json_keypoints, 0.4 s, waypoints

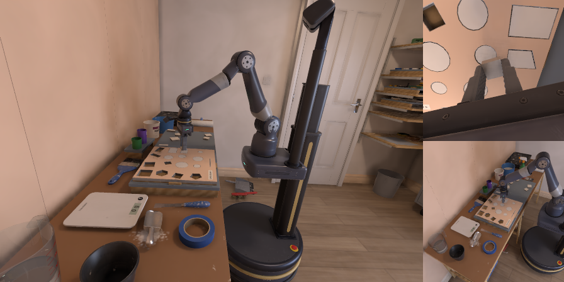R 513 134 117, 1 0 -100, 35 -94 0, 27. Base. Camera 414 1051 484, -4 -94 -34, -100 2 7
{"arm": {"points": [512.0, 134.4, 236.9, 504.4, 156.0, 116.8, 520.9, 112.0, 117.0]}, "base": [0.0, 0.0, 0.000]}

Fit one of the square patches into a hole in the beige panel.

{"arm": {"points": [559.4, 210.1, 230.5, 551.7, 228.7, 110.4, 568.6, 191.2, 110.6]}, "base": [0.0, -0.1, 0.000]}
